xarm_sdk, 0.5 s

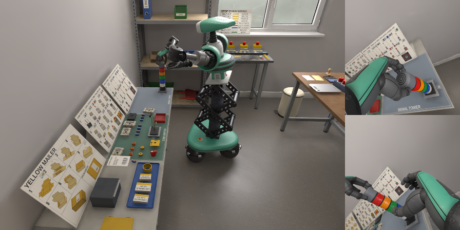R 436 8 195, 20 98 -3, 98 -20 0, 66, tips 15 6 124, 21 87 125, 4 87 125, -13 88 122, -28 90 109. L 466 163 272, 1 1 -100, -88 -48 -1, 42, tips 16 -18 124, 24 -75 125, 5 -75 125, -10 -43 56, -22 -42 51. Base. Camera -273 1862 942, 30 -78 -55, -94 -35 -1
right.set_servo_cartesian([436.4, 7.8, 195.1, 168.8, -88.5, 89.9])
right.set_gripper_position(581)
right.move_thumb(15.2, 6.3, 124.3)
right.move_index(21.2, 87.1, 125.2)
right.move_middle(3.6, 86.8, 125.2)
right.move_ring(-12.7, 87.7, 121.5)
right.move_little(-27.5, 89.9, 109.0)
left.set_servo_cartesian([465.8, 162.6, 271.6, -179.2, 0.6, -61.4])
left.set_gripper_position(370)
left.move_thumb(15.7, -18.4, 124.3)
left.move_index(23.8, -74.9, 125.3)
left.move_middle(5.2, -75.4, 124.8)
left.move_ring(-10.0, -43.2, 55.8)
left.move_little(-21.9, -41.7, 51.0)
base.move(0.0, 0.0, 0.0)

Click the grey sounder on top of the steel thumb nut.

right.set_servo_cartesian([435.3, 7.6, 195.9, 165.4, -88.5, 93.3])
right.set_gripper_position(583)
right.move_thumb(15.3, 7.0, 124.3)
right.move_index(21.1, 87.3, 125.2)
right.move_middle(3.6, 87.0, 125.2)
right.move_ring(-12.6, 87.9, 121.5)
right.move_little(-27.5, 89.3, 109.2)
left.set_servo_cartesian([465.3, 161.8, 272.9, -179.3, 0.5, -61.4])
left.set_gripper_position(246)
left.move_thumb(16.2, -26.7, 122.8)
left.move_index(23.2, -70.8, 125.2)
left.move_middle(5.6, -71.4, 123.8)
left.move_ring(-10.3, -42.5, 55.8)
left.move_little(-21.3, -41.3, 51.0)
base.move(-0.1, 0.0, 0.0)
